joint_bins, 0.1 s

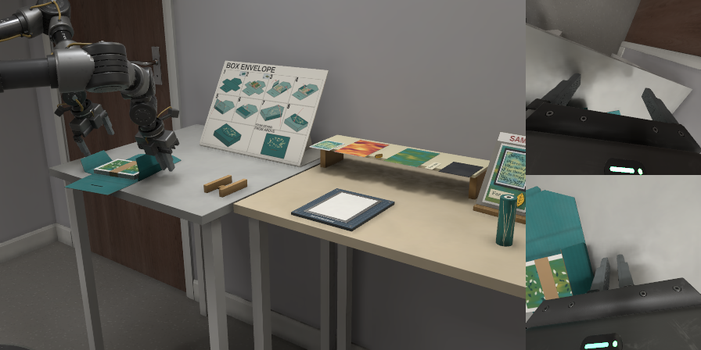R joints 92 10 -111 80 -49 -7 -57, 637 -22 32, 31 28 -91, 61 -79 -3, 15. L joints 105 22 -129 121 -74 -21 134, 497 277 46, 31 29 -90, 72 54 43, 110. Torso joints 684. Base. Camera 220 -1683 576, 37 87 -33, 91 -41 -3

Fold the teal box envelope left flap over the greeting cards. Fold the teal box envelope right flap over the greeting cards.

127 125 127 129 127 124 131 34 127 128 128 127 128 127 127 255 128 128 128 128
